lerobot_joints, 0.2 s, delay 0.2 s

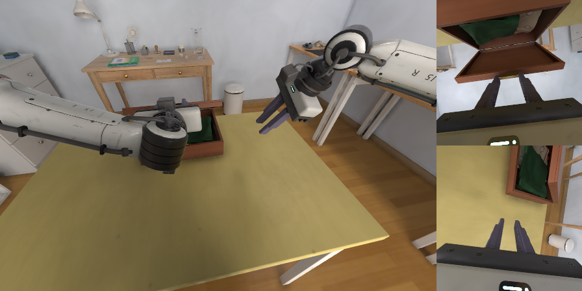R joints 99 45 -87 95 -85 70 -52, 571 -137 140, 34 35 -87, 90 16 41, 28. L joints 109 27 -112 122 25 -96 -68, 583 128 204, 95 18 -24, -19 98 0, 50. Torso joints 215. Base. Head 0 42. Camera 154 0 431, 74 0 -67, 0 -100 0
{"right_j1.pos": 99.3, "right_j2.pos": 44.7, "right_j3.pos": -87.3, "right_j4.pos": 94.8, "right_j5.pos": -85.1, "right_j6.pos": 69.7, "right_j7.pos": -52.5, "right_grip.pos": 22, "left_j1.pos": 108.9, "left_j2.pos": 27.0, "left_j3.pos": -111.6, "left_j4.pos": 122.5, "left_j5.pos": 25.2, "left_j6.pos": -96.1, "left_j7.pos": -68.1, "left_grip.pos": 39, "t1.pos": 215.5, "forward.pos": 0.0, "left.pos": 0.0, "turn_left.pos": 0.0, "pan.pos": 0.0, "tilt.pos": 41.9}

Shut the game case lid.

{"right_j1.pos": 99.4, "right_j2.pos": 44.7, "right_j3.pos": -87.3, "right_j4.pos": 94.9, "right_j5.pos": -85.2, "right_j6.pos": 69.7, "right_j7.pos": -52.4, "right_grip.pos": 22, "left_j1.pos": 105.5, "left_j2.pos": 24.7, "left_j3.pos": -114.9, "left_j4.pos": 124.9, "left_j5.pos": 20.9, "left_j6.pos": -100.6, "left_j7.pos": -63.7, "left_grip.pos": 31, "t1.pos": 215.6, "forward.pos": 0.0, "left.pos": 0.0, "turn_left.pos": 0.0, "pan.pos": 0.0, "tilt.pos": 41.9}
